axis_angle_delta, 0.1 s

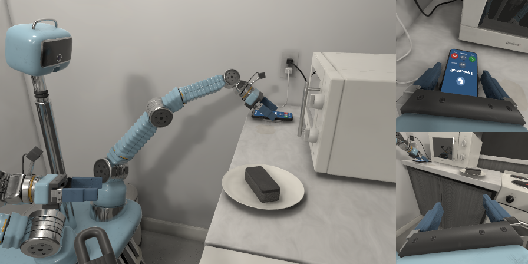R 316 -256 929, 89 44 -12, 45 -84 30, 94. L 722 398 941, 82 0 -57, 0 -100 0, 94. Camera 719 -776 1335, -24 89 -39, 97 26 0

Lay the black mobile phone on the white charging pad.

right position: 0.0 0.0 0.0; rotation: -0.17 -0.98 0.07 0.1
left position: -0.4 0.0 1.1; rotation: 0.00 -0.96 0.28 0.1
